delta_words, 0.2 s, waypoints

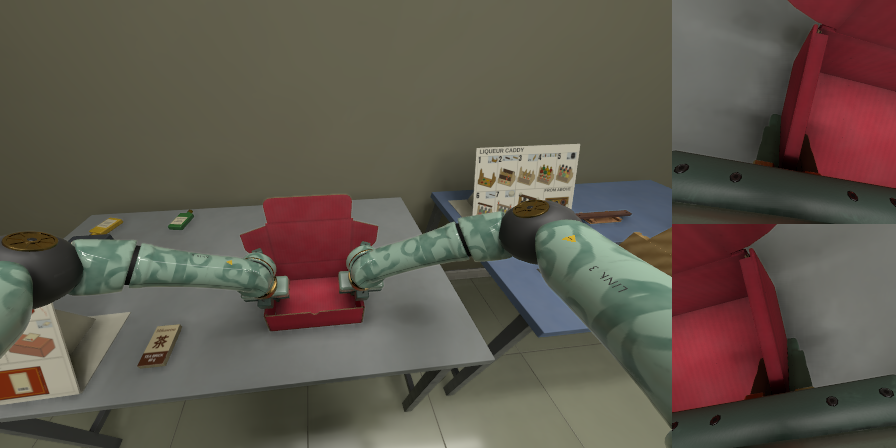R 59 582 382, -4 94 33, 100 1 8, 10. L -180 583 359, -4 95 32, 99 0 10, 10. Base. Camera 604, 0 64 76, 100 0 0

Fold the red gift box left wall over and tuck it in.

R left 1 down 4 away 1 tipaway 1 ccw 1 open 16 L down 2 away 3 tipaway 1 open 16 B500500500
